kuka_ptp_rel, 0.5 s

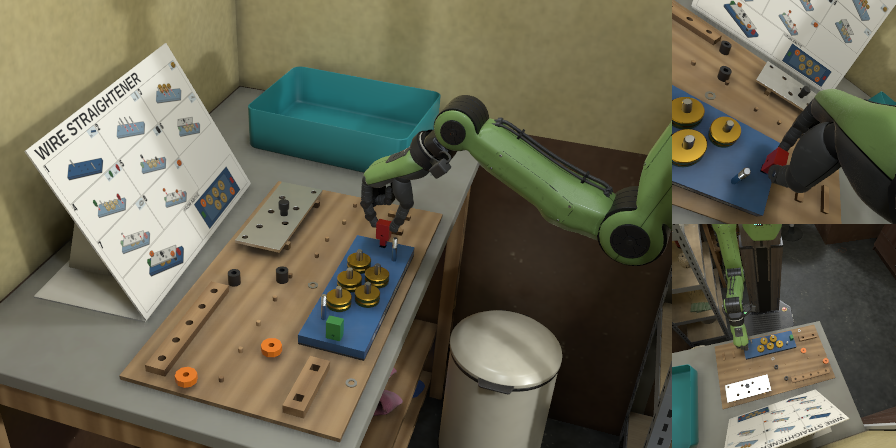R joints 12 -1 104 -79 -2, 540 -144 74, 0 0 -100, 100 4 0, 8, tips 16 30 124, 16 62 126, 7 45 63, -10 43 56. Torso joints 757. Base. Camera 126 896 808, 36 -75 -55, -89 -45 2

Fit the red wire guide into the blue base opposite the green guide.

PTP_REL {A1 -0.17, A2 0.12, A3 -0.74, A4 1.15, A5 -0.28}
GRIP(0.0)
